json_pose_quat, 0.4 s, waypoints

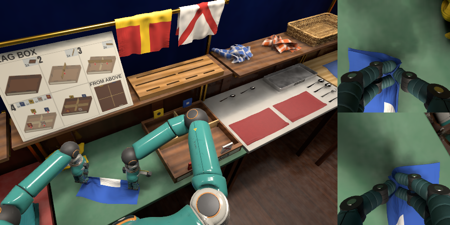R 400 -113 822, 0 1 -100, -81 59 0, 0, tips 0 -5 145, 12 9 146, -12 8 146. L 545 91 822, 1 0 -100, 82 -58 1, 0, tips 0 7 144, 12 -5 145, -12 -5 145. Base. Camera -85 -11 1795, 61 -35 -71, -48 -88 2
{"right": {"position": [0.400, -0.113, 0.822], "rotation": [0.000, -0.455, 0.891, 0.003], "gripper": 0.000, "thumb": [0.000, -0.005, 0.145], "index": [0.012, 0.009, 0.146], "middle": [-0.012, 0.008, 0.146]}, "left": {"position": [0.545, 0.091, 0.822], "rotation": [0.004, 0.887, 0.461, 0.003], "gripper": 0.000, "thumb": [0.000, 0.007, 0.144], "index": [0.012, -0.005, 0.145], "middle": [-0.012, -0.005, 0.145]}, "base": [0.000, 0.000, 0.000]}

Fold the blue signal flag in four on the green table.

{"right": {"position": [0.424, -0.131, 0.802], "rotation": [0.001, -0.455, 0.890, 0.001], "thumb": [0.000, 0.022, 0.128], "index": [0.012, -0.012, 0.136], "middle": [-0.012, -0.014, 0.135]}, "left": {"position": [0.569, 0.074, 0.802], "rotation": [0.005, 0.887, 0.461, 0.005], "thumb": [0.000, -0.018, 0.129], "index": [0.012, 0.015, 0.134], "middle": [-0.012, 0.013, 0.135]}}
